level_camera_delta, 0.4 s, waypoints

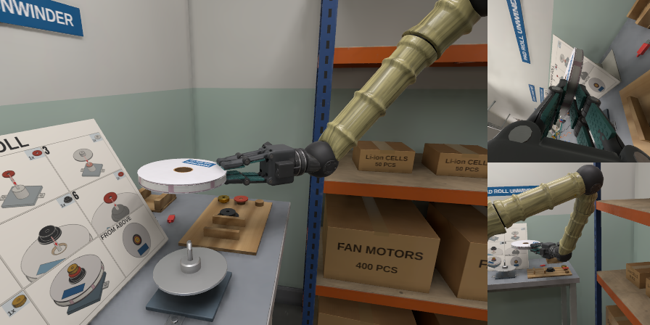R -33 187 580, -93 -1 -38, -1 100 0, 17. Base. Camera 347, 0 28 96, 100 0 0

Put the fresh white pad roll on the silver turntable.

R520504404499490501491 B500500500
